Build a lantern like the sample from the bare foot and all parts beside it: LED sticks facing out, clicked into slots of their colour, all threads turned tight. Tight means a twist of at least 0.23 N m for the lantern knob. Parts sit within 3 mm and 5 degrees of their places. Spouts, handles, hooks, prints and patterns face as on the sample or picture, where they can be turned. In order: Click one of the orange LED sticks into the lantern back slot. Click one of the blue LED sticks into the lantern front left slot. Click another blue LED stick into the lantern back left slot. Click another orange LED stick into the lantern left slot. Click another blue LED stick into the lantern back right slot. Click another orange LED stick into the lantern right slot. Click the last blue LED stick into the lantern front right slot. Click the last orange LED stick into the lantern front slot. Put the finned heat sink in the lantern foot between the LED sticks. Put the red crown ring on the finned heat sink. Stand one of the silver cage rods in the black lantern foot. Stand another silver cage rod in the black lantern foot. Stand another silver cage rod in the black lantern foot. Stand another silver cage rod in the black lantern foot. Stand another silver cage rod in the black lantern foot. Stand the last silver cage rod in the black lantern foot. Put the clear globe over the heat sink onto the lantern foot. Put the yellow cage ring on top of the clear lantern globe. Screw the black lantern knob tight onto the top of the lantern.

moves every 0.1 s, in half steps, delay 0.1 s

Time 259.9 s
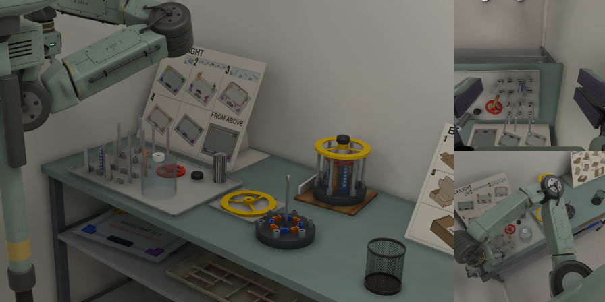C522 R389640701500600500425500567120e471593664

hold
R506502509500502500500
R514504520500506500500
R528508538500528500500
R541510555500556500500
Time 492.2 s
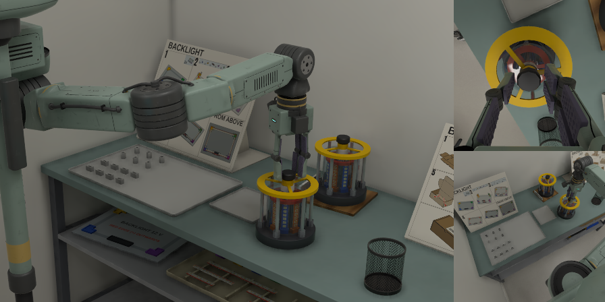C522 R537664637500600500572500569041e471610575

R500500500498390501500
R501500502500392500500
R500502500500392500500
R500500500498392501500
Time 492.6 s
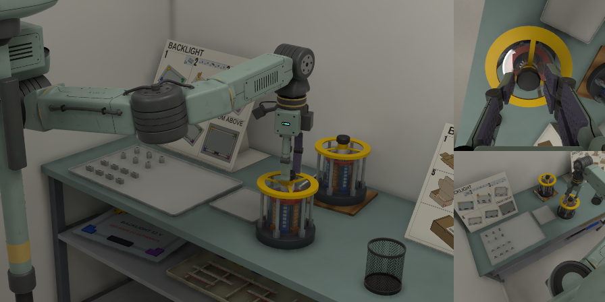C522 R537664637500600500504500600041e471612575

R500500500498392501500
R500500500500408500500
R499500498500426500500
R500500500500454500500
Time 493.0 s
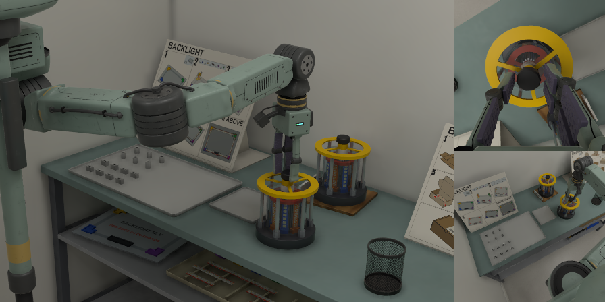C522 R537664637500600500450500587041e471613575

hold
hold
hold
R500500500500500500481
hold
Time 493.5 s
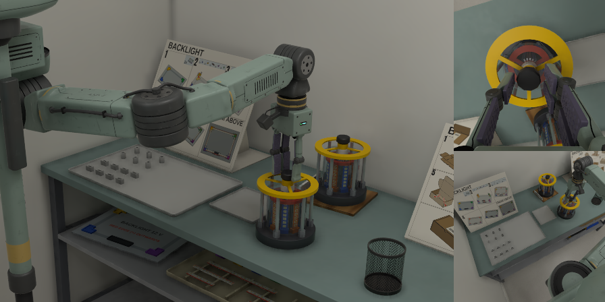C522 R537664637500600500443500582039e472613575

hold
hold
hold
hold
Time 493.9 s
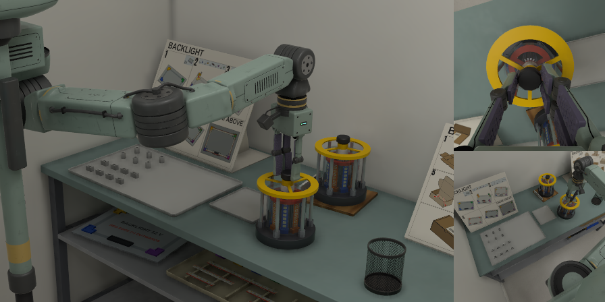C522 R537664637500600500443500582032e472613575

hold
hold
R498500501500508500500
R498500501500530500500
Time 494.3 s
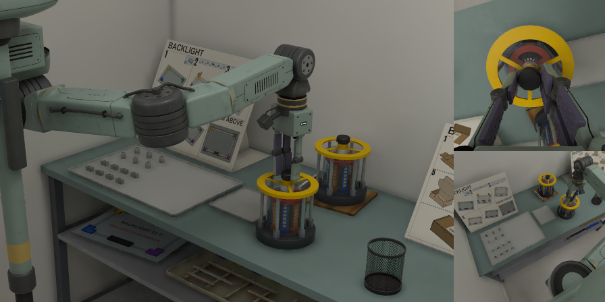C522 R537664637500600500445500583032e472613575

R498500501500558500500e500502500
R498500501500584500500
R499500503500602500500
R499500503500610500500
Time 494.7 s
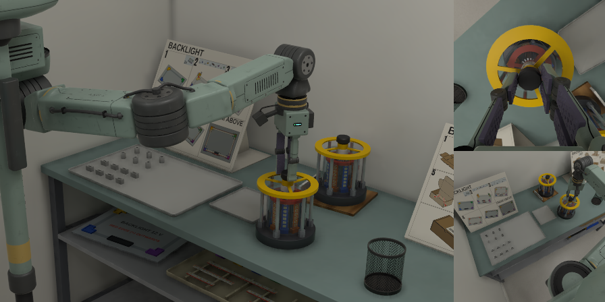C522 R537664637500600500495500600032e472612575

R499500503502608499500
R499500503502610499500
R499500503502612499500
R499500503502612499500
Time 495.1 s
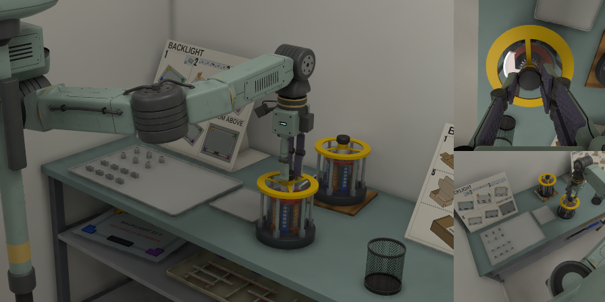C522 R537664637500600499565501576032e471611575

R499500503502602499500
R500500500500478500500
hold
hold
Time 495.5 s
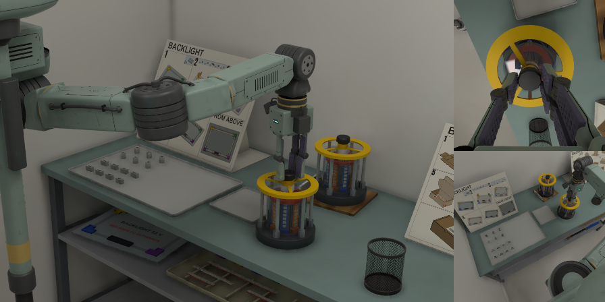C522 R537664637500600499574501568032e471610575

hold
hold
R500500500500504500500
R500500500500510500500
R500500500500516500500
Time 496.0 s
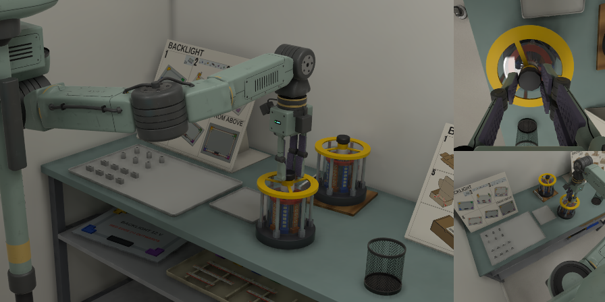C522 R537664637500600499574501567032e471610575

R500500500500516500500
R500500500500512500500
hold
hold
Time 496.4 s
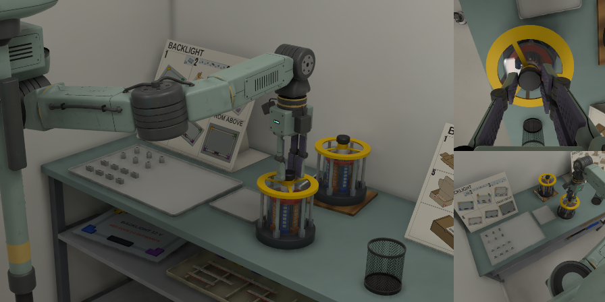C522 R537664637500600499578501563032e471610575

R500500500500504500510
hold
hold
hold
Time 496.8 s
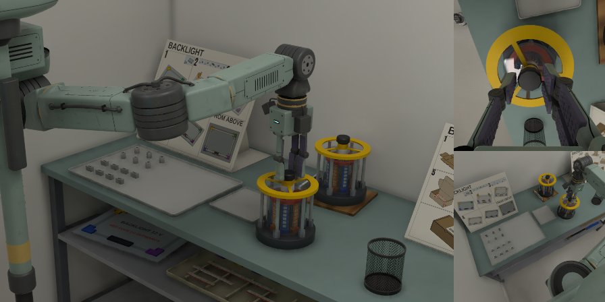C522 R537664637500600499579501561042e471610575

R500498500
R500484500
R500468500
R500446500
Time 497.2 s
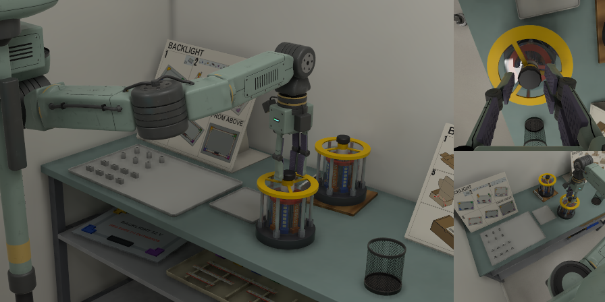C522 R537661637500600499579501561042e471608576

R500436500502500499500
R501442502
R500460500
R500480500
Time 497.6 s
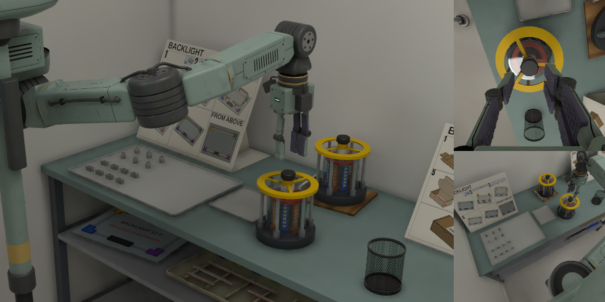C522 R537650637500600500579500561042e471603577

hold
hold
hold
hold
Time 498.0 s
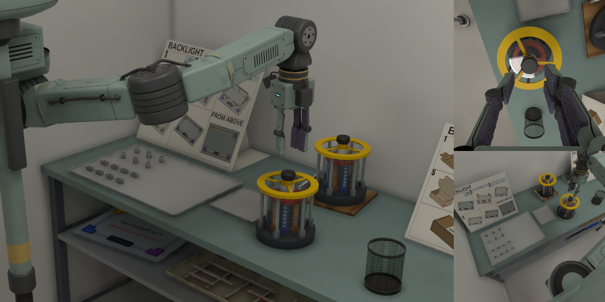C522 R537649637500600500579500561042e471603577

hold
hold
hold
hold
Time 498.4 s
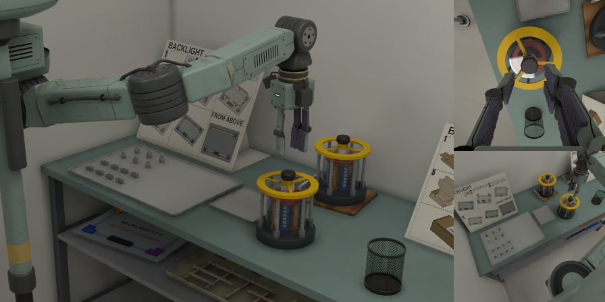C522 R537649637500600500579500561042e471603577

hold
hold
hold
hold
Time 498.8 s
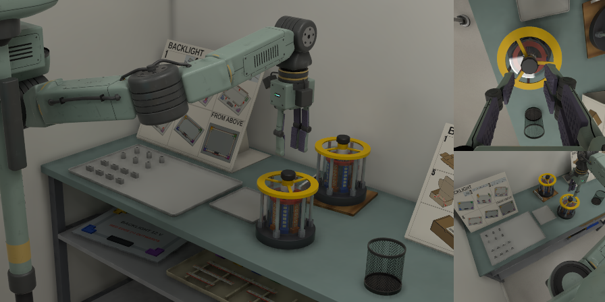C522 R537649637500600500579500561042e471603577

done
